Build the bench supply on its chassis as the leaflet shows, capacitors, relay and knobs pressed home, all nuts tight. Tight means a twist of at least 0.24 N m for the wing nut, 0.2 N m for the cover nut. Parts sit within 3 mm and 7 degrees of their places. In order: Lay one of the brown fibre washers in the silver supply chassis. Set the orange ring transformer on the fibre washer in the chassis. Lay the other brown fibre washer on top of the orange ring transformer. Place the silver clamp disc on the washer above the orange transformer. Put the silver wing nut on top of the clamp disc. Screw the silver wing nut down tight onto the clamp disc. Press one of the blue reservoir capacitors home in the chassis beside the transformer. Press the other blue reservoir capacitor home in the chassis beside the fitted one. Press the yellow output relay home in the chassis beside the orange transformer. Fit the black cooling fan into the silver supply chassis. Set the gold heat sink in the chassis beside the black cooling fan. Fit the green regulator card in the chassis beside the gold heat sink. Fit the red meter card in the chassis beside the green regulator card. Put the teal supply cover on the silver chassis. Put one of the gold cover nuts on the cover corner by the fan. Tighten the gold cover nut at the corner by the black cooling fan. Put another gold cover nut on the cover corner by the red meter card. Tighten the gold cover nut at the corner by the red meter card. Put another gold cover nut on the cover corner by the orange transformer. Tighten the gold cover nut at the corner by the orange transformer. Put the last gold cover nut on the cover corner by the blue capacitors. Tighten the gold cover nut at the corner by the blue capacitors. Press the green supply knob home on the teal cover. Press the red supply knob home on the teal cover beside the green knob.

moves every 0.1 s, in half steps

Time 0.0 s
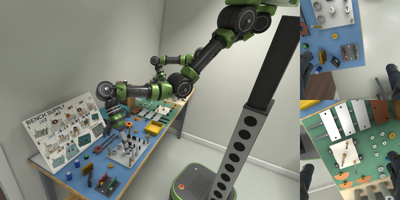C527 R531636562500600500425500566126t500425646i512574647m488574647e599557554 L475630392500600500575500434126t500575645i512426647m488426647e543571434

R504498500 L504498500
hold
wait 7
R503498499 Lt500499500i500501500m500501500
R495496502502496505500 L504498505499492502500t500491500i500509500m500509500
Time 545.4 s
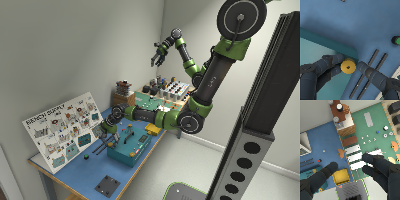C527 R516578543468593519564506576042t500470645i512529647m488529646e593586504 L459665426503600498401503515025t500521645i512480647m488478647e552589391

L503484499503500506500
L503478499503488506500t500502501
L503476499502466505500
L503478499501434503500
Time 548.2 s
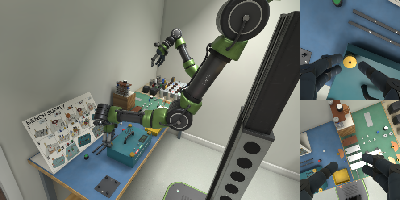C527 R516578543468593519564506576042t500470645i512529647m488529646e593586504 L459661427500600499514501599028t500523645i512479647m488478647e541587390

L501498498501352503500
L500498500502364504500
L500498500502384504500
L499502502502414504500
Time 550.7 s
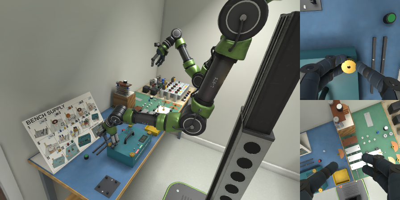C527 R516578543468593519564506576042t500470645i512529647m488529646e593586504 L459665426500600500418500557016t500517645i512486647m488482646e553590389

L502498501500530500500m500508498
L501498503500558500500t500492497
L501498503500590500500i500508497
L502498505500616500500
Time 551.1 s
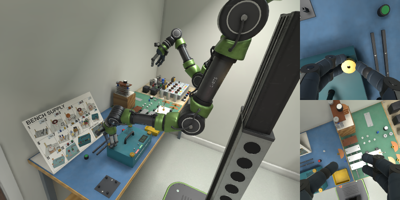C527 R516578543468593519564506576042t500470645i512529647m488529646e593586504 L459665426500600499430501571016t500517645i512485647m488482647e551589389

L502498504502634501500t500491497
L504498505503644499500m500508497
L504496505503648499500i500508497m500509497
L505496503503650499500
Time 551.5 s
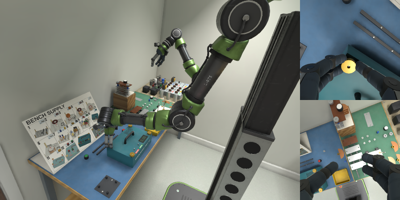C527 R516578543468593519564506576042t500470645i512529647m488529646e593586504 L459665427500600499505501600016t500517645i512485647m488482647e540587391

L508496502503650499500t500490496i500509497m500510497
L508496502503650499500
L507496499501650498500
L507496499499650497500
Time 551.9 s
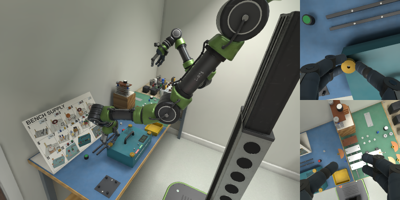C527 R516578543468593519564506576042t500470645i512529647m488529646e593586504 L460665427499600500570501571016t500516645i512485647m488482647e527581395

L508496498498652499500
L506496497498652499500
L506496497498652499500
L505496496498650499500
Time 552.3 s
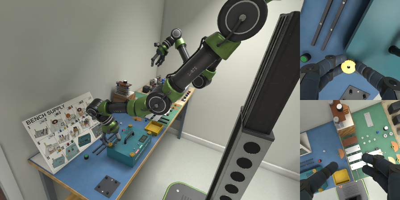C527 R516578543468593519564506576042t500470645i512529647m488529646e593586504 L460665427499600501600501496016t500516645i512485647m488482647e519576402

L503496495498650499500
L503498495497650501500
L501498494497652501500
L501496494496652502500
